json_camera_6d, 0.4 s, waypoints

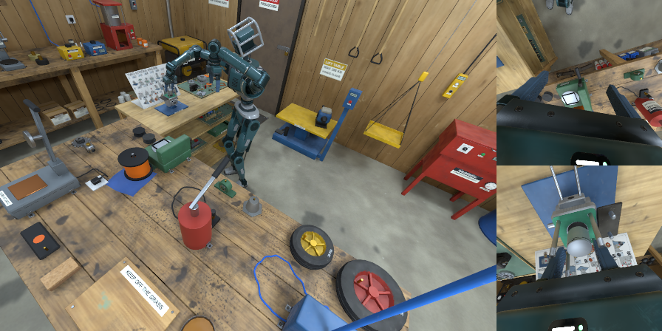R -680 -658 1778, -36 53 76, -56 53 -64, 54. L -201 -473 1225, -12 71 69, 42 67 -61, 110. Base. Camera 1887, 12 -71 -69
{"right": {"position": [-0.680, -0.658, 1.778], "rotation": [0.743, 0.660, -0.111, -0.564, 0.528, -0.635], "gripper": 0.054}, "left": {"position": [-0.201, -0.473, 1.225], "rotation": [0.901, -0.214, 0.377, 0.416, 0.670, -0.615], "gripper": 0.110}, "base": [0.000, 0.000, 0.000]}

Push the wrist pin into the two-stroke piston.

{"right": {"position": [-0.673, -0.708, 1.744], "rotation": [0.743, 0.660, -0.111, -0.564, 0.527, -0.636], "gripper": 0.054}, "left": {"position": [-0.200, -0.473, 1.225], "rotation": [0.902, -0.216, 0.374, 0.416, 0.670, -0.615], "gripper": 0.110}, "base": [0.000, 0.000, 0.000]}
